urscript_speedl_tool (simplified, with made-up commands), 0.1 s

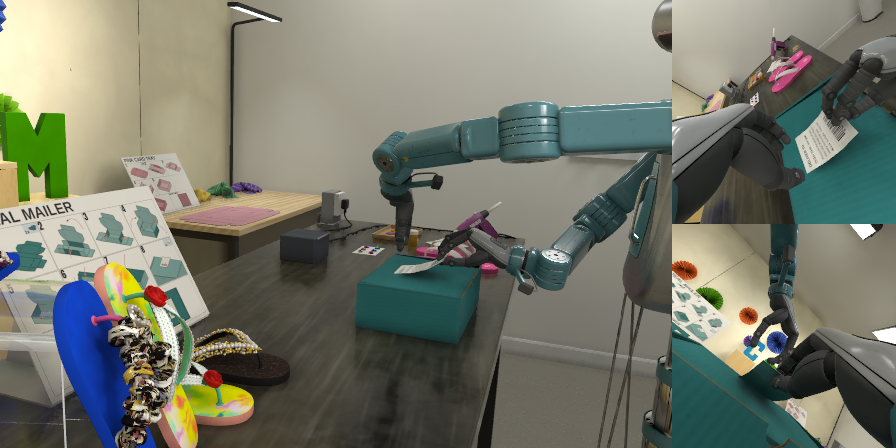R 246 306 1250, -82 48 31, -45 -87 17, 0, tips 15 43 124, 20 53 125, 4 54 125. L 153 272 1253, 1 100 0, -19 0 -98, 40, tips 15 -19 125, 21 -74 125, 4 -74 125. Base. Camera 1337, 1 19 98, 100 -4 0

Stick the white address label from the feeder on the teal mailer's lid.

right: speedl(in_tool([-0.006, -0.043, 0.018, 0.36, -0.06, 0.04]), a=5)
right: rq_move(255)
right: set_thumb([0.000, 0.000, 0.000])
right: set_index([0.000, 0.000, 0.000])
right: set_middle([0.000, 0.000, 0.000])
left: speedl(in_tool([0.040, -0.075, 0.110, 0.00, 0.00, 0.00]), a=5)
left: rq_move(149)
left: set_thumb([0.000, 0.000, 0.000])
left: set_index([0.000, 0.000, 0.000])
left: set_middle([0.000, 0.000, 0.000])
set_base([0.000, 0.000, 0.00])
